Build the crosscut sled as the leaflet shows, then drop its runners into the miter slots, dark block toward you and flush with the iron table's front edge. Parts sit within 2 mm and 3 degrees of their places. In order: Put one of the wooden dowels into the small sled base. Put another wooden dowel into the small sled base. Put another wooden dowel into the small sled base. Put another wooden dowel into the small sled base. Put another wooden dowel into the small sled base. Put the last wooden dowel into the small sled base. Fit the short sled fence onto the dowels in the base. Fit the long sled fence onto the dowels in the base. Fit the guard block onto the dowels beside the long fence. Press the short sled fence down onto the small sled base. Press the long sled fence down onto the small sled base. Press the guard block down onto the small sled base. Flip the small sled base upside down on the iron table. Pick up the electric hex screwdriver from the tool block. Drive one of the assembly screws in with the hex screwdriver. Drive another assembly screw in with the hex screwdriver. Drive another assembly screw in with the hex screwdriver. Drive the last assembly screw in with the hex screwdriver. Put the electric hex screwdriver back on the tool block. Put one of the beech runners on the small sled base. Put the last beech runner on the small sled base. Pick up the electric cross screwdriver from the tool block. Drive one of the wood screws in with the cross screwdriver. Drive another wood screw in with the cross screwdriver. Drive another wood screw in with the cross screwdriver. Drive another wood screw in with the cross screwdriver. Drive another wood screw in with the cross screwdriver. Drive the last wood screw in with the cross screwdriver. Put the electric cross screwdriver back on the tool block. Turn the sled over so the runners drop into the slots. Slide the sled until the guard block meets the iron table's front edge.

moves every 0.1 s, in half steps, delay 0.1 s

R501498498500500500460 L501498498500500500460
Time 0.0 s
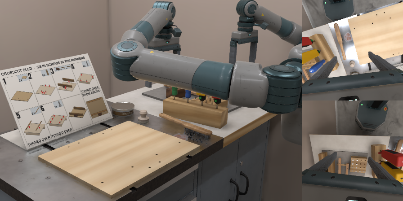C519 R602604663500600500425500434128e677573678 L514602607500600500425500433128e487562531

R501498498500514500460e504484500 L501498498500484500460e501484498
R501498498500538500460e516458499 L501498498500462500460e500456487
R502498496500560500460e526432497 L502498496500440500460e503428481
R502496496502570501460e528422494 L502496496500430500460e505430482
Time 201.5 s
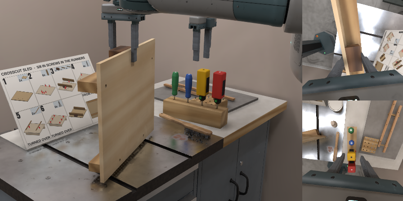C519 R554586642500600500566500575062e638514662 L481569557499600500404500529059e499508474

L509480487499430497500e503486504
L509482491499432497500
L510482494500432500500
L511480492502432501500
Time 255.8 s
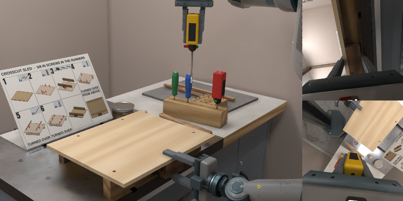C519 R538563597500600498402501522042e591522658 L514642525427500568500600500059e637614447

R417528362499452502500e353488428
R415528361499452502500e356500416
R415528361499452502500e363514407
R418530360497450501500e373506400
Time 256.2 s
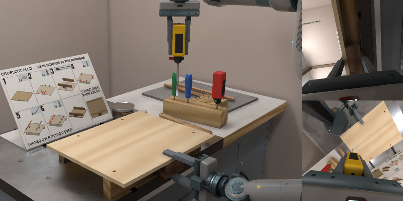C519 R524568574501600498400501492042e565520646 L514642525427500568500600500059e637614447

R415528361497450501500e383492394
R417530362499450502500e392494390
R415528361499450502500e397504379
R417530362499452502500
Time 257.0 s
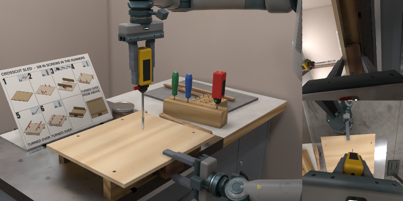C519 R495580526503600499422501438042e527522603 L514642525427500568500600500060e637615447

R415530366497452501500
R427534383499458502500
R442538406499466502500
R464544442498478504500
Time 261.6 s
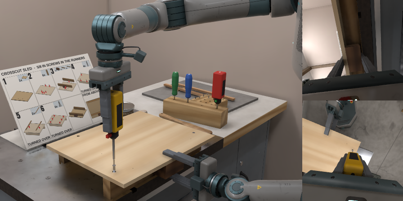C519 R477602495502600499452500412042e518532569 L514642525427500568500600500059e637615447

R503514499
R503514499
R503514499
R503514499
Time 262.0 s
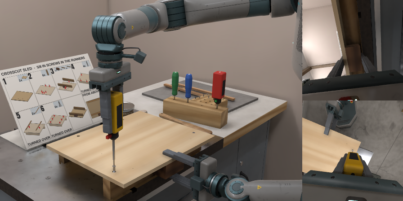C519 R477602495502600499452500412042e518533569 L514642525427500568500600500059e637615447

R502514501
R502514501
R503514499
R503516499
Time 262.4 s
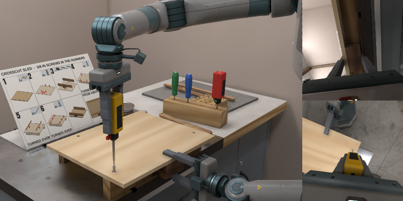C519 R477603495502600499453500412042e518533569 L514642525427500568500600500059e637615447

hold
R503516499
hold
R503516499
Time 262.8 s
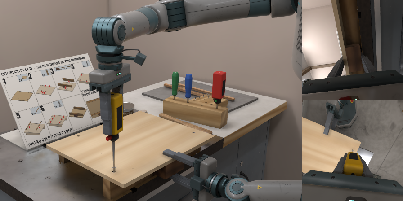C519 R477604495502600499453500412042e518533569 L514642525427500568500600500059e637615447

hold
R503516499
R502516501
R502516501
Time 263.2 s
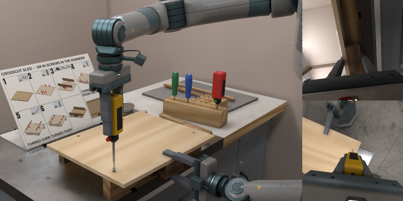C519 R477604495502600499453500412042e518534569 L514642525427500568500600500059e637615447

R502516501
R503516499
R503516499
R503516499
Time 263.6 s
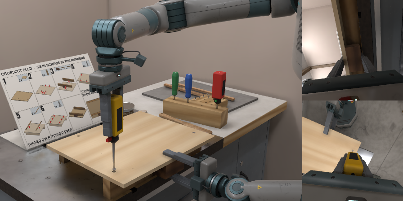C519 R477605495502600499453500411042e518534569 L514642524427500568500600500059e637615447

R503516499
R503516499
R502518501
hold
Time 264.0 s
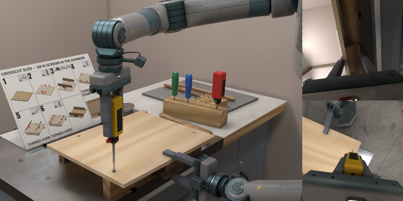C519 R477605495502600499454500411042e518534568 L514642524427500568500600500059e637615446

R502518501
hold
R503518499
R503518499
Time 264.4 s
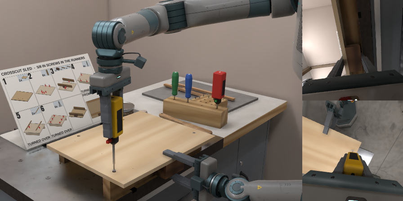C519 R477606495502600499454500411042e518534569 L514642524427500568500600500059e637615447

R503518499
R503518499
R502518501
R502518501
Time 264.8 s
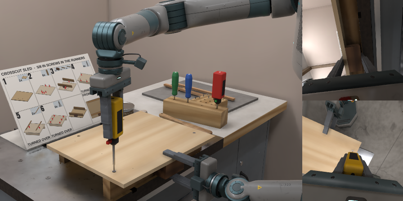C519 R477606495502600499454500411042e518535568 L514642524427500568500600500059e637615446

R502518501
hold
hold
hold
R503518499500536500500
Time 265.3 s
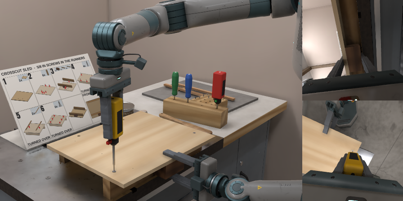C519 R477606495502600499455500411042e518535568 L514642524427500568500600500059e637615446

R503518499500566500500
R502518501500606500500
R502518501497632501500
R502518501497648501500
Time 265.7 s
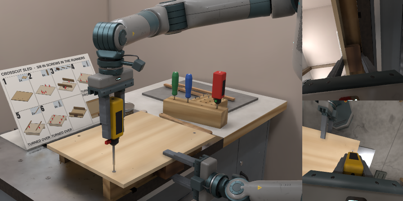C519 R477606495501600500434501425042e518535568 L514642524427500568500600500059e637615446

R504518502497652501500
R502516501498654499500e512542504
R502516501497656501500e512542504
R502516501496654498500
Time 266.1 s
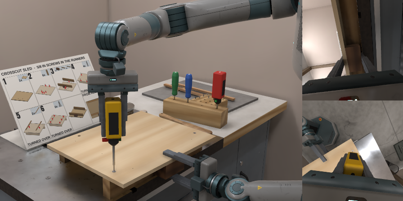C519 R477607495499600499400499497042e519539569 L514642524427500568500600500059e637615446

R504516502497650501500
R504516502496654500500
R504516502498656499500
R502516501498652499500
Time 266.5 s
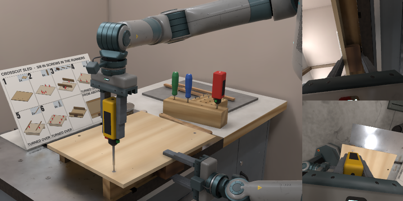C519 R477607495498600499431499572042e520543569 L514642524427500568500600500059e637615446

R502516501498650499500
R504516502496654498500e514548485
R504516502496654500500e515552483
R504514502498644499500e515546483
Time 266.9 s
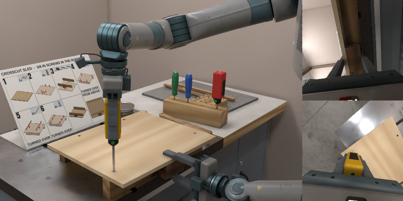C519 R477607495497600501508499600042e522548567 L514642524427500568500600500059e637615446

R504514500498634499500e507522490
R503514499496616498500e504512496
R504514500496592498500e504510497
R504514500496562498500
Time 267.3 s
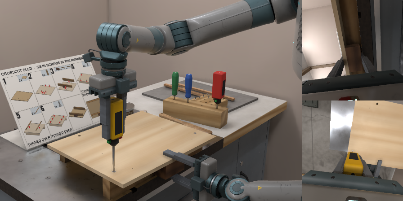C519 R477607495498600503572500570042e523551565 L514642524427500568500600500059e637615446

hold
R503514499
hold
hold
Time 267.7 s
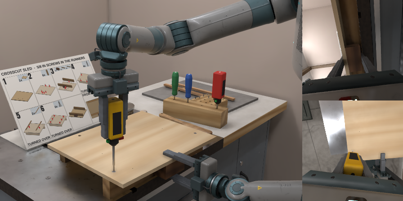C519 R477607495498600503584500555042e523551564 L514642524427500569500600500059e637615446

hold
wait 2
R504514500496502498500
R504512500496490498500
R504506500496490498500
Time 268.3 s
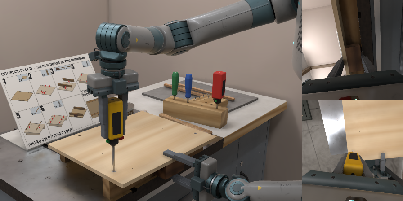C519 R477607495498600503583500555042e523551564 L514642524427500569500600500059e637615446

R504496500
R503486499
R507472504499498497500e492472512
R524458532498490499500e493458550
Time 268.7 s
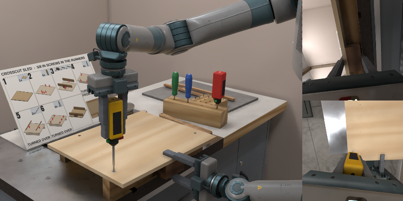C519 R477607495498600502581500559042e523551565 L514642524427500568500600500060e637614446

R544452569500478500500e498440597
R562464612500468500500e516456638
R575478636499462497500e533472653
R583492647499460497500
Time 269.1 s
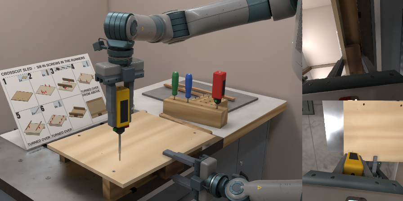C519 R482600504497600502574501567042e522543578 L514642524427500568500600500060e637614447

R585496648501460498500
R587498647501458498500
R585496646502458496500
R585496648502458496500
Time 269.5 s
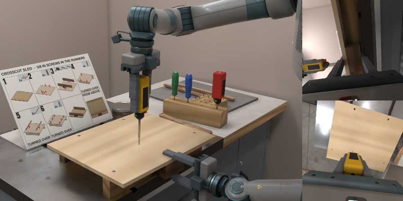C519 R496600529497600501556501583042e532542606 L514642525427500568500600500060e637614447

R583494647501458498500
R585496646501458498500
R584496645503458499500
R584496645503458499500e635470615
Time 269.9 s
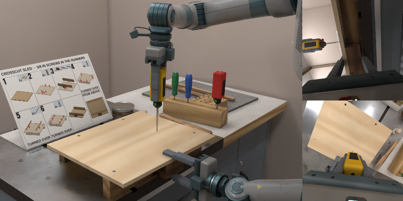C519 R510599555497600500534501594042e550540630 L514642525427500568500600500060e637614447

R582494644503458499500e645460609
R584494645501460498500
R583494642500460500500
R583496642500460500500
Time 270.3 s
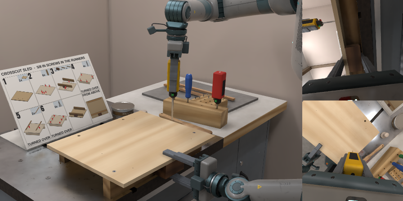C519 R524599581497600500509500600042e575534649 L514642525427500568500600500059e637614447

R583496642500458500500
R583496642501458498500
R583494642503458499500
R583494642503460499500
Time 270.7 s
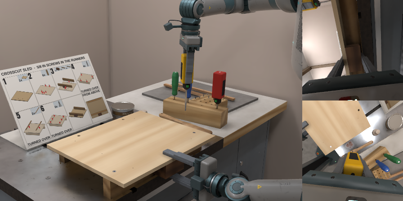C519 R538599606498600499484501599042e605527661 L514643525427501568501600500059e637614447

R583494642503460499500
R583494642503460499500
R581494642502458501500
R581494642502458501500
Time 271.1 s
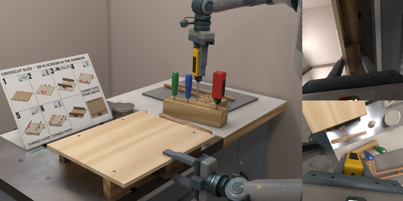C519 R552599631498600499461500592042e631518663 L514642525427500568500600500060e637614447

R583494642500458500500
R583494642501458498500
R580496639503460499500e565472481
R569504620503464499500e550482485
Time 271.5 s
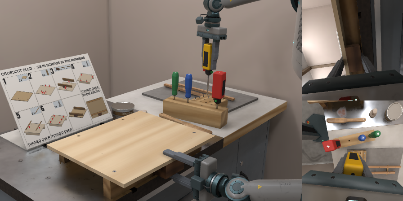C519 R566599657498600498439501579042e649509660 L514642525427500568500600500059e637614447

R557514596502472501500e532492489
R536528558502482501500
R516536526
R503528504
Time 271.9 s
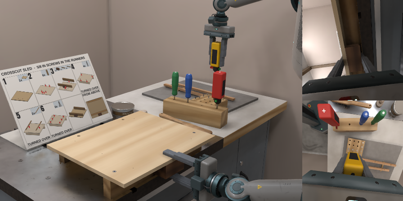C519 R577601675498600498426500567042e656507657 L514642525427500568500600500059e637614447

R500512496
hold
hold
hold
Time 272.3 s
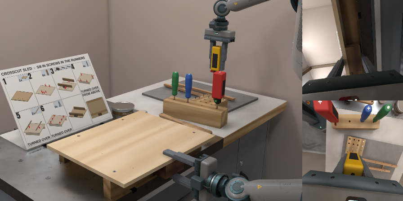C519 R577605676498600499425500566042e655507658 L514643525427500568500600500059e637614447

hold
hold
hold
R498496495
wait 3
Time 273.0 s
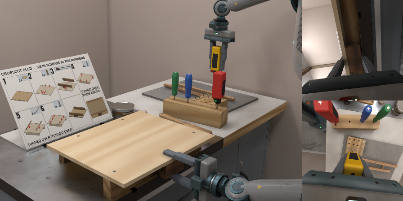C519 R577605676498600499425500566042e655507658 L514642525427500568500600500059e637615447

hold
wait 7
R497506492
R495516488
R495522488498498499500
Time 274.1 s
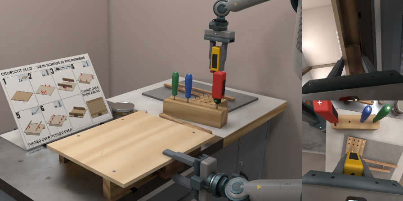C519 R577606675498600499425500566042e655507658 L514642525427500568500600500059e637615447

R495522493
R498520495
R500518496
R504514497
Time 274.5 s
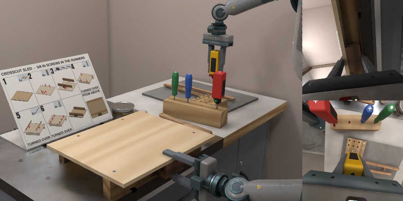C519 R575610674499600498425500566042e652508659 L514642525427500568500600500059e637615447

R504514497
R503512499500500500500
hold
hold
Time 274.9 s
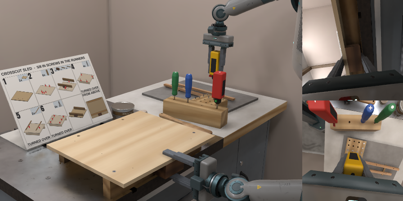C519 R576611674498600498425500566042e652508659 L514642525427500568500600500059e637615447

hold
hold
R502484496
R502460496
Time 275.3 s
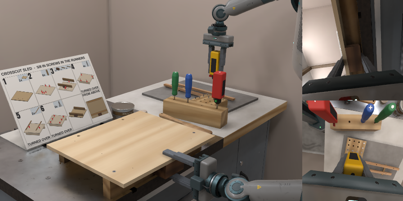C519 R576611675499600498425500566042e652508659 L514642525427500568500600500059e637615447

R501436498
R502426496
R503444495
hold
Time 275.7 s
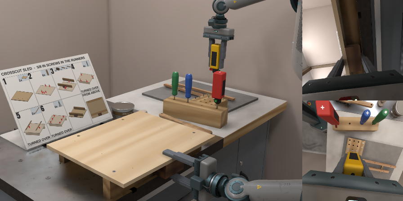C519 R576602674498600498425500566042e655507658 L514642525427500568500600500059e637615446

hold
hold
hold
hold
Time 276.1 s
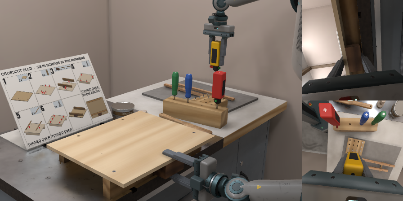C519 R576600675499600498425500566042e656506658 L514642525427500568500600500059e637615446

R502494496
R492472489500496500500
R474434476500488500500
R451398460500476500500
R432380443500466500500
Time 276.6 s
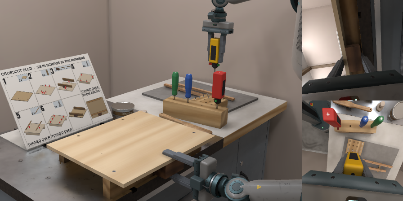C519 R573594672499600498422500563042e655506658 L514642525427500568500600500059e637615446

R421378434500460500500
R416378431500456500500
R416380431500454500500
R418384432500452500500
